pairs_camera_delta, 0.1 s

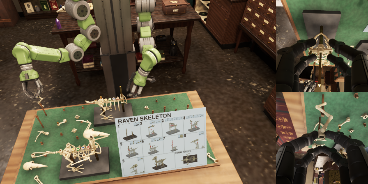R -586 21 1148, 15 96 24, 96 -20 21, 10, tips 19 -13 146, 18 13 146, -18 5 146, -18 -5 146. L -39 5 1146, -42 70 58, 14 68 -72, 24, tips 18 20 147, 18 -20 146, -18 -19 146, -18 19 146. Base. Camera 979, -4 -73 -69

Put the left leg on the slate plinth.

R: position x=+11 y=-25 z=-28 rotation rx=+0.1 ry=+0.0 rz=-0.2 grip=-10 thumb thumb_x=+0 thumb_y=+17 thumb_z=-9 index index_x=+0 index_y=-28 index_z=-15 middle middle_x=+0 middle_y=-29 middle_z=-18 ring ring_x=+0 ring_y=+29 ring_z=-18 | L: position x=+0 y=+0 z=+0 grip=+1 index index_x=+0 index_y=+0 index_z=+0 middle middle_x=+0 middle_y=+0 middle_z=+0 ring ring_x=+0 ring_y=+0 ring_z=+0 | base forward=+0 left=+0 turn_left=+0.0
